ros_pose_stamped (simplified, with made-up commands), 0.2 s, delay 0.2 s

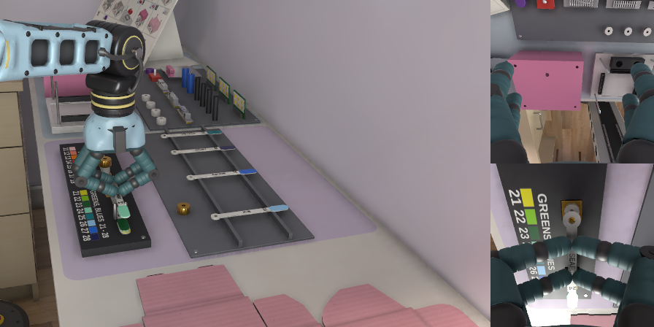R 367 -325 811, 0 -1 -100, 100 -2 0, 0, tips 19 -8 109, 19 8 109, -19 8 109, -19 -8 109. L 498 246 1023, 0 0 -100, 0 -100 0, 112, tips 19 66 131, 19 -66 131, -19 -66 131, -19 66 131. Base. Camera 243 -1046 1216, 38 82 -43, 92 -38 8
right_pose: {position: {x: 0.3665, y: -0.3249, z: 0.8108}, orientation: {x: 0.712, y: 0.702, z: -0.002, w: 0.002}}
right_gripper: {position: 0.0000}
right_thumb: {thumb_x: 0.0186, thumb_y: -0.0079, thumb_z: 0.1090}
right_index: {index_x: 0.0186, index_y: 0.0078, index_z: 0.1092}
right_middle: {middle_x: -0.0186, middle_y: 0.0078, middle_z: 0.1089}
right_ring: {ring_x: -0.0186, ring_y: -0.0080, ring_z: 0.1088}
left_pose: {position: {x: 0.4980, y: 0.2462, z: 1.0232}, orientation: {x: 1.000, y: 0.000, z: -0.001, w: 0.000}}
left_gripper: {position: 0.1117}
left_thumb: {thumb_x: 0.0186, thumb_y: 0.0661, thumb_z: 0.1310}
left_index: {index_x: 0.0186, index_y: -0.0661, index_z: 0.1310}
left_middle: {middle_x: -0.0186, middle_y: -0.0661, middle_z: 0.1310}
left_ring: {ring_x: -0.0186, ring_y: 0.0661, ring_z: 0.1310}
base: {forward: 0.0000, left: 0.0000, turn_left: 0.000}

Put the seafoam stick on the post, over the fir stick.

right_pose: {position: {x: 0.3662, y: -0.3253, z: 0.7924}, orientation: {x: 0.712, y: 0.702, z: -0.001, w: 0.002}}
right_thumb: {thumb_x: 0.0186, thumb_y: -0.0064, thumb_z: 0.1075}
right_index: {index_x: 0.0186, index_y: 0.0058, index_z: 0.1072}
right_middle: {middle_x: -0.0186, middle_y: 0.0058, middle_z: 0.1074}
right_ring: {ring_x: -0.0186, ring_y: -0.0060, ring_z: 0.1073}
left_pose: {position: {x: 0.4980, y: 0.2464, z: 1.0232}, orientation: {x: 1.000, y: 0.000, z: -0.001, w: 0.001}}
base: {forward: 0.0000, left: 0.0002, turn_left: 0.000}
